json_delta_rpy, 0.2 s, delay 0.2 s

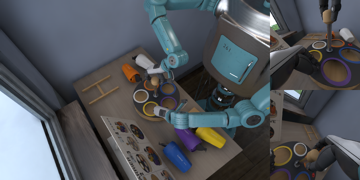R 450 -173 219, 0 0 -100, 52 -86 0, 52, tips 15 13 124, 21 80 125, 4 80 125. L 479 -70 82, -37 -34 -87, -66 75 -1, 0, tips 14 -38 124, 22 -48 125, 5 -47 123. Base. Camera 768 298 1015, -21 -51 -83, -83 54 -12

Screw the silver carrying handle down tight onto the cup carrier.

{"right": {"position": {"x": -1.0, "y": -0.1, "z": 0.0}, "rotation": {"roll": 0.2, "pitch": -0.1, "yaw": 22.5}}}
